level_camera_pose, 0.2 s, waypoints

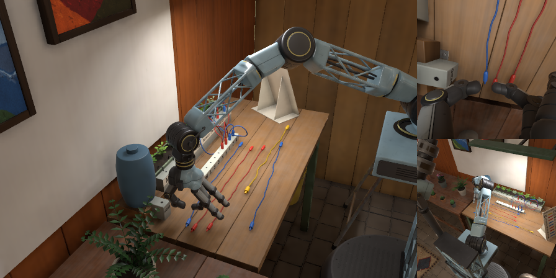R -99 886 1033, 1 100 -1, 97 -1 -25, 20, tips 0 -23 158, 30 125 157, 0 20 160, -30 119 162. Base. Camera 1750, -2 51 86, 100 3 0
R475722508501600499597499475020t500500500i500500500m500500500r500500500 B500500500

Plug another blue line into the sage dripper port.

R475725508500600497597499474020i500499500m500501500r500506494
